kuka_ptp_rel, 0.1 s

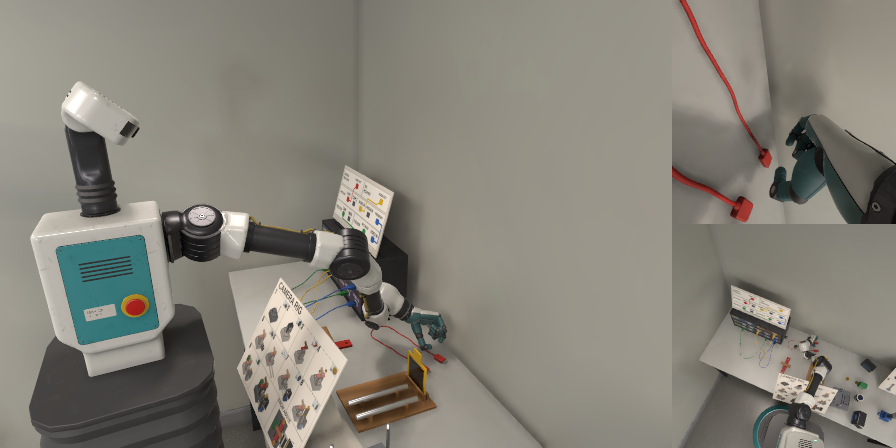R joints -59 71 68 28 -53 84, -28 -808 40, -66 -16 -73, 24 -97 0, 21, tips 16 22 106, 17 72 108, 6 43 74, -10 40 66, -21 39 59. Torso joints 457. Base. Camera -912 -96 824, 86 -38 -33, -41 -91 -2

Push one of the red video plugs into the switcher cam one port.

PTP_REL {A1 3.69, A2 -2.42, A3 -2.44, A4 -1.75, A5 0.20, A6 -2.32}
GRIP(18.6)
SET_thumb({thumb_x -1.0, thumb_y -2.9, thumb_z 1.0})
SET_index({index_x -1.0, index_y 3.0, index_z 1.0})
SET_middle({middle_x 0.0, middle_y 1.0, middle_z 0.5})
